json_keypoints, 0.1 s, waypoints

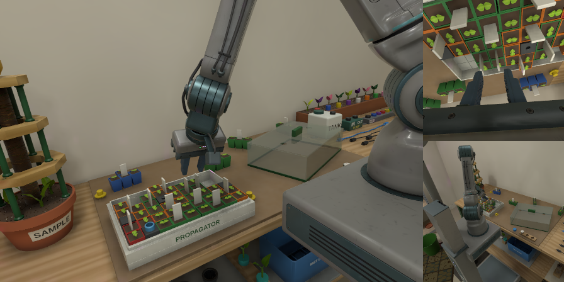R 404 287 925, 51 0 -86, 11 99 6, 32. Camera -148 527 1206, 83 -45 -34, -50 -86 -7
{"arm": {"points": [342.6, 287.7, 1027.5, 401.3, 261.6, 922.9, 407.1, 312.7, 926.1]}}

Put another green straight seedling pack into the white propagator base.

{"arm": {"points": [423.8, 207.4, 1032.6, 465.3, 182.3, 919.8, 479.8, 231.3, 926.0]}}
